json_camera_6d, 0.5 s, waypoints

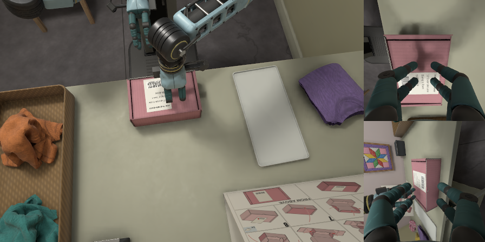R -118 -239 722, 11 97 21, -5 -20 98, 50, tips 18 -33 131, 19 33 131, -19 33 131, -19 -33 131. L -21 -89 692, 2 35 93, 13 93 -36, 24, tips 19 20 131, 19 -21 131, -19 -20 131, -19 20 131. Base. Camera 1507, -2 -33 -94
{"right": {"position": [-0.118, -0.239, 0.722], "rotation": [-0.992, 0.120, -0.024, -0.048, -0.202, 0.978], "gripper": 0.050, "thumb": [0.018, -0.033, 0.131], "index": [0.019, 0.033, 0.131], "middle": [-0.019, 0.033, 0.131], "ring": [-0.019, -0.033, 0.131]}, "left": {"position": [-0.021, -0.089, 0.692], "rotation": [0.992, -0.127, 0.022, 0.126, 0.926, -0.355], "gripper": 0.024, "thumb": [0.019, 0.020, 0.131], "index": [0.019, -0.021, 0.131], "middle": [-0.019, -0.020, 0.131], "ring": [-0.019, 0.020, 0.131]}, "base": [0.000, 0.000, 0.000]}

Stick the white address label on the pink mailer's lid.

{"right": {"position": [-0.118, -0.239, 0.723], "rotation": [-0.992, 0.121, -0.024, -0.048, -0.202, 0.978], "gripper": 0.050, "thumb": [0.018, -0.033, 0.131], "index": [0.019, 0.033, 0.131], "middle": [-0.019, 0.033, 0.130], "ring": [-0.019, -0.033, 0.131]}, "left": {"position": [-0.060, -0.108, 0.702], "rotation": [0.992, -0.127, 0.022, 0.126, 0.927, -0.354], "gripper": 0.005, "thumb": [0.019, 0.009, 0.129], "index": [0.019, -0.007, 0.128], "middle": [-0.019, -0.006, 0.128], "ring": [-0.019, 0.007, 0.128]}, "base": [0.000, 0.000, 0.000]}
